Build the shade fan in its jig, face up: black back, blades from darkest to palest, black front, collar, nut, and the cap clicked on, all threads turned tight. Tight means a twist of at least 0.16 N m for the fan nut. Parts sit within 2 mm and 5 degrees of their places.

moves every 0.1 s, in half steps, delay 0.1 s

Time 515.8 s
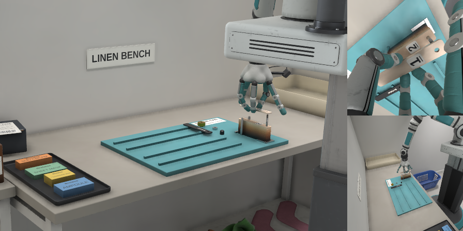C515 R571617713500600499422500438022t500480646i598468642m511516646r489515646l410471645e574464666

hold
hold
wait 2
R499498496
hold
R499496496
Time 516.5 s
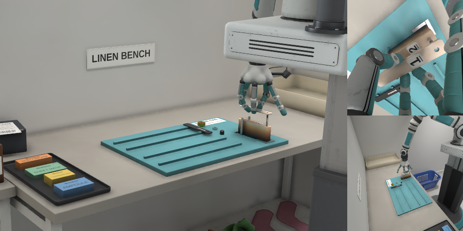C515 R571618713500600500422500437022t500480646i598468642m511516646r489515646l411471645e574465666

hold
R500498497
hold
hold
R500500497500498500500
R500504497
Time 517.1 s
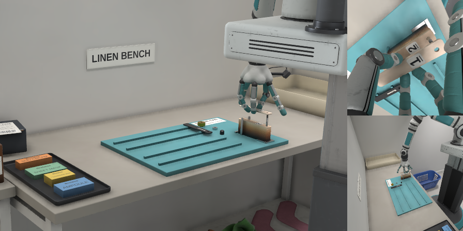C515 R571618713500600500423500437022t500480646i598468642m511516646r489515646l411471645e574465666

R502508499501498502500
R502508499r501491496
hold
hold
hold
R500514497
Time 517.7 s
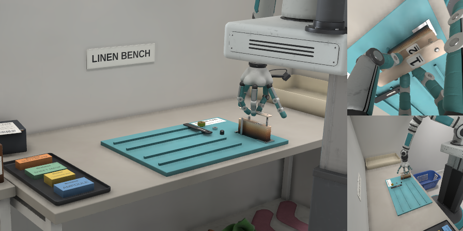C515 R571620713500600500423500436022t500480646i598468642m511515646r489515646l411471645e575466667

R499532498
R499538498
R502532499
R500518497
R500504497
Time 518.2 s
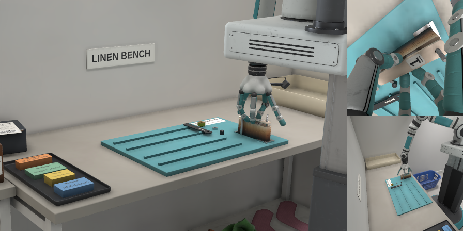C515 R571628713500600500423500436022t500480646i598468642m511515646r489515646l411471645e574473670

hold
hold
R500500497t500509496m500495498r501494498
Rt500503498i501500500m500498499r500498499
Rt500499500m500501500r499500500
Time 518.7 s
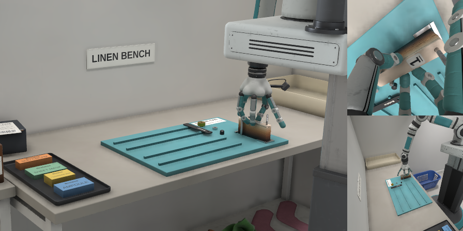C515 R571628713500600500423500436023t500480646i598468642m511516646r489515646l411471645e574473670

R500496497r499500500
Rt500499500m501501500r499501500
R502492499i499500501
R500480497t500497500i500500501m502502500r498503500
R496468495t500495499i505498497m504504500r496505500l492498496
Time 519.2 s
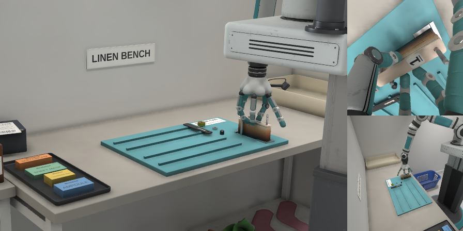C515 R571626713500600500423500436027t500477647i598468641m512517646r488517646l411471645e574471669

R474460489i508497494l487496492
R448460482t500498500i509497493m503503500l487496492
R426474479r499502500l487496491
R410492481i505498496m501501501l491497494
R408510505l493498495
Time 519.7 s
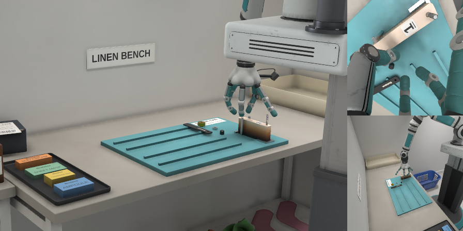C515 R555619709500600500423500436037t500473646i606466635m516521646r484521646l394466635e565465665

R412522529l494498496
R416528544i505499496l495498496
R418530547500502500500i504499496
R421530548
R426530544i503499497
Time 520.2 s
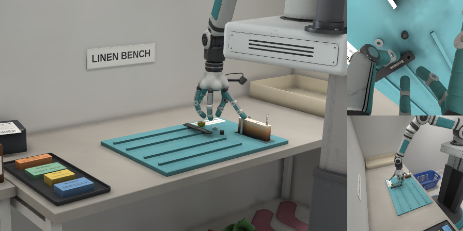C515 R532627720501600500423500437038t500473647i610464632m516522647r484522646l387463629e551479667

R446530531
R469530516
R488518507
hold
hold
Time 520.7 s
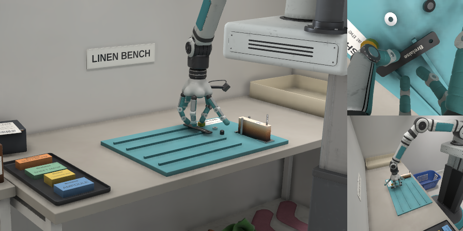C515 R523633725500600500423500437038t500473647i612464630m516522647r484522646l387463629e547489668

hold
R504510499t500502500i501500499m498498500r501499500
R506524501t500501500m498499500
R504528499t500505498i499500500m497496498r502497499l501501501
R502522499t500501500i502499498m499499500r501498500l500500499
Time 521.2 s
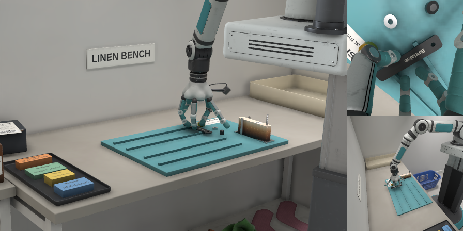C515 R524637726500600500423500437034t500475646i610464631m515520647r485521646l388463630e547493668

R502510499t500503499i502499498m498497499r501498499l500501500
R502502499t500499501m500500501r500500501l499500499
Rt500501500m499499500r501499500
Rt500499501i502499498m501501501r500500501
Rt500501500m499499500
Rt500504500m497496500r502497500
Ri501500499r503496500
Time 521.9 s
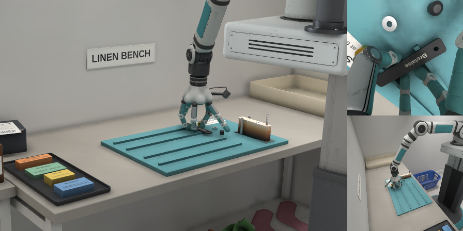C515 R524639726500600500423500437029t500478646i612463630m513518647r486519647l387464629e547495669

Rt500504500m497496500r503496500
Rt500499500m499499499r502498500
Rt500504498m497496498r502497498l501500501
Rt500508496i498501502m495493496r504495496l505501505
Rt500512494i495502504m494492495r505493495l506502505
R502494499i493502506m495492495l506502505
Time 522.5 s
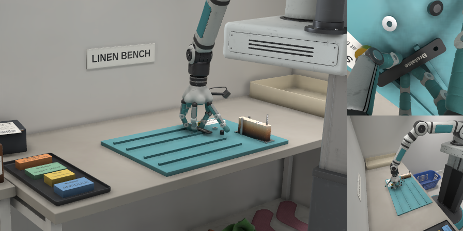C515 R524639726500600500423500437022t500480646i609465633m510515646r489516646l391465632e547495669

R503476498i493502506r503493497l506502505
R509454496t500511495i494502505m497492496l506502505
R530438490i495502504l506502504
R551432484l506502504
R565434480m498491496l506502504
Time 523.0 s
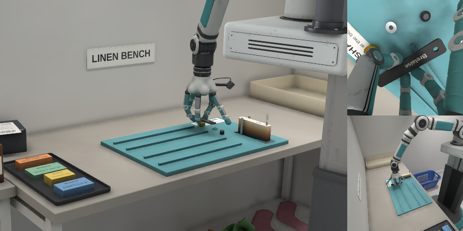C515 R530627724500600501423500437022t500480646i601467639m510515646r489516646l400468639e551481667

R574438479i499500501r502492496l507502504
R582448475
R586462475
R591478474l504501502
R593490474498502501500
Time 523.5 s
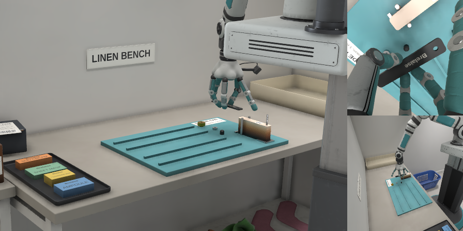C515 R552615718500600500423500437022t500480647i600468640m510515646r489515646l407470643e564466665

R591496474t500511494m498491496r502493497l504501502
R582500475
R557508482
R530514490
R511512494
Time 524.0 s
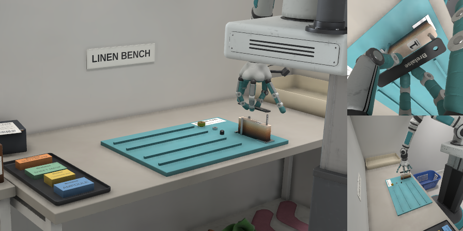C515 R570616713499600500422499437022t500480646i600468640m510515646r489515646l410471645e574463665

hold
hold
Ri499500500m499491496r501492496
hold
R500500497502502499500i499500501r501492497
R500502497t500512494i496501502
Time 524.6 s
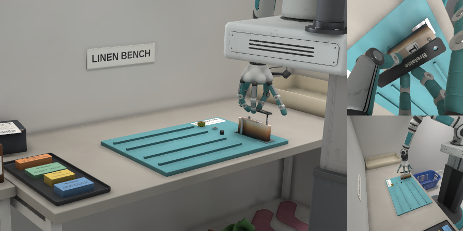C515 R571618713499600500422499437022t500480646i598468641m511515646r489515646l410471645e575464666

R502506496
R500508497i498501501r501492497
R500506497i497501501m499491497
Ri497501502
hold
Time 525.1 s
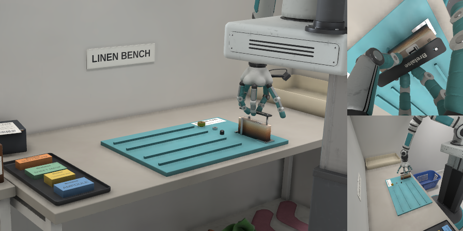C515 R571620713500600500422500438022t500480646i594469643m511515646r489515646l410471645e574466667

Ri496501502m499491496r500492497
R500500497i499501500
R500512497
R500526497i499500500
R500532497
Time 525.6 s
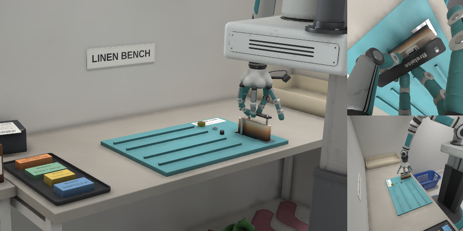C515 R571622712500600500422500438022t500480646i591471644m511515647r488515646l410471645e574467667

R500528500
R500516497
hold
R500498497
hold
Ri499501500m498493497r501493497
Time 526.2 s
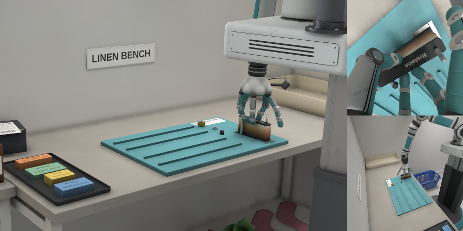C515 R571627713500600500422500438022t500480646i590470645m511515647r488515646l410471645e574472669

Rt500501499i503499499m505501501r495501501l497499498
Rt500475507i511497494m518520507r482521507l489497494
Rt500448505i517495490m532542505r471540506l485495491
Rt500437500i518494487m535551500r468548501l484495489
Rt500454495i513496490m523536497r475539496l488496491
Ri509497493m514523494r483526493l490497492
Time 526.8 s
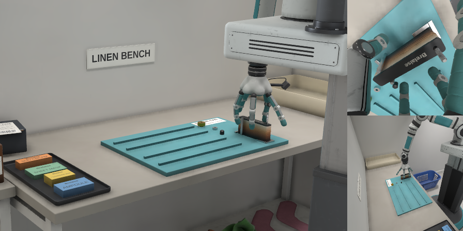C515 R571627713500600500422500438125t500426651i606466635m542556653r460554653l395466636e574472669

Rt500490497m508512495r491513495
Rt500495498
hold
Rt500505499m500500499r500499499
R500492497t500511500m497496500r503496500
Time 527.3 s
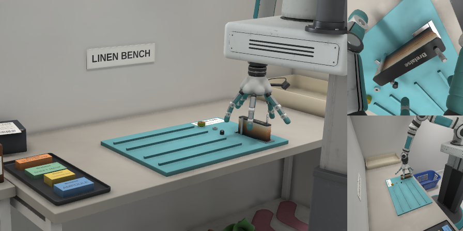C515 R571627713500600500422500438158t500410647i613463629m552572647r447572647l387463629e574472669

R499484498499502498500t500513500m495493500r505493500
R494476502499510498500t500511500m494492500r506492500
R488472507500520500500t500507500m494492500r506492500
R478470511501528502500t500505500m494492500r506492500
R471474515500534500500t500504500m494491500r507491500
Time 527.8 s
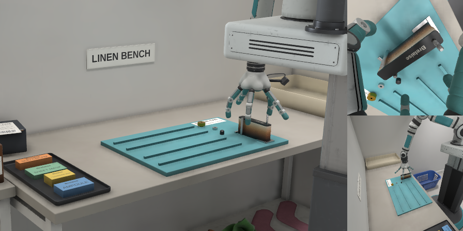C515 R569622714500600500415500447136t500426647i613463629m545562647r455562647l387463629e573468667

R466480521500536500500t500504500m494491500r507491500
R463486523500536500500t500505500m494491500r507491500
R461490522500536500500t500506500m493491500r507491500
R461494522500536500500t500507500m493491500r507491500
R460496523500536500500t500508500m493491500r507490500
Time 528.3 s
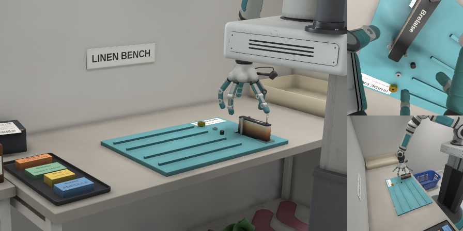C515 R559618720500600500402500478109t500433647i613463629m536549647r465549647l387463629e567469667

R461500522500536500500t500508500m493491500r507490500
R461504522501536502500t500508500m493491500r507490499
R461508522501536502500t500508500m493490496r507490495
R463516521500536500500t500509500m493490492r507490491
R466522518500536500500t500510500m493490489r506491489
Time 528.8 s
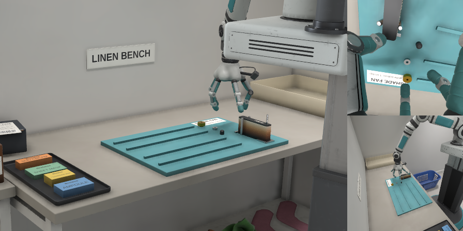C515 R548620727500600499401500513078t500445647i613463629m526535645r475534644l387463629e561476669

R471528515501536502500t500511498m494492489r506492490
R477534513501536502500t500511494m494492493r506492494
R484538509502536499500t500511490m494492496r506491497
R491538504502536499500t500511488m494492499r506492499
R494532502500532500500t500511491m497495499r503495499
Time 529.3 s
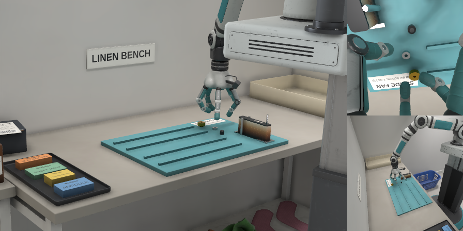C515 R541629731501600500411501546045t500463640i613463629m516522633r484521633l387463629e558487671

R497526500501528502500t500510495m497496500r502497500
R499520498501516502500t500508498m499498500
R500512497t500506500
R500506497t500505500
Rt500498499i499500501m499498499r501498499
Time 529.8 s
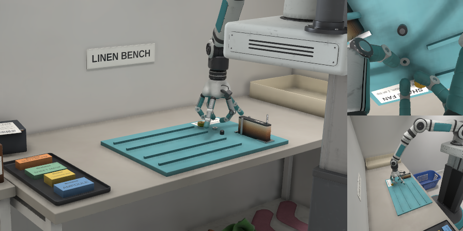C515 R541635731500600500420500560029t500476633i613463629m513518633r487517633l387463629e557492672

Rt500501500i500500499m499500500r501500500
Rt500502500i500500499r500501500
R502500499i500500499m500501500r500501500
R503514500t500502500
R503530500i500500501
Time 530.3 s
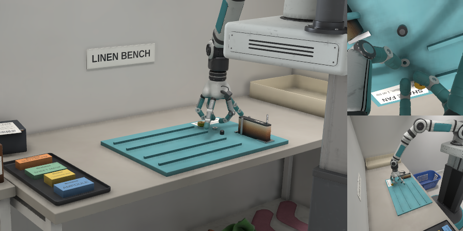C515 R541636731500600500420500560027t500478633i612464629m512517633r488517633l387463629e557492672

R502532499i499500501
R499524498i500500501
R500512497
hold
hold
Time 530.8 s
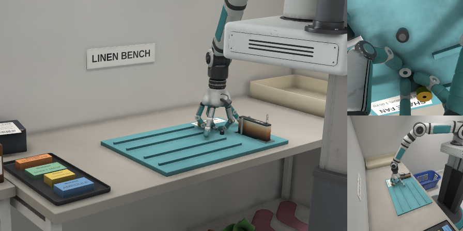C515 R541643732500600500420500560027t500479633i613463629m512518633r488517633l387463629e557498672

hold
Rt500502500m499498500r501499500
Rt500505500m497496500r503496500
hold
Rt500505500m497496500r503496500
Rt500505500m497496500r503496500
